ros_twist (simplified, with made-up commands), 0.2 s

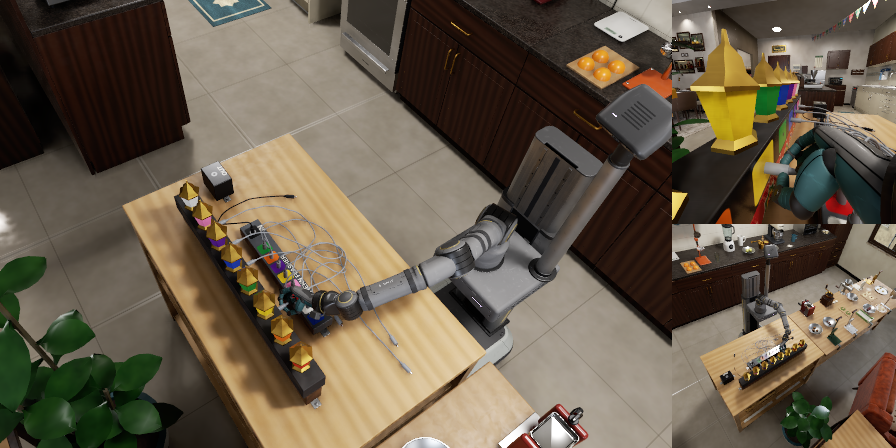R 727 -163 95, 71 -20 -67, -13 -98 15, 1, tips 10 30 90, 15 49 92, 5 38 53. Base. Camera 1067 463 1444, -38 -46 -80, -82 58 5

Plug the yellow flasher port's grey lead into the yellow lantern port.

twist: {linear: {x: -0.011, y: 0.002, z: -0.003}, angular: {x: 0.00, y: 0.00, z: 0.00}}
gripper: {position: 0.000}
thumb: {thumb_x: -0.033, thumb_y: -0.089, thumb_z: 0.077}
index: {index_x: -0.025, index_y: 0.082, index_z: 0.092}
middle: {middle_x: 0.000, middle_y: 0.000, middle_z: 0.000}
cmd_vel: {linear: {x: 0.000, y: 0.000}, angular: {z: 0.00}}
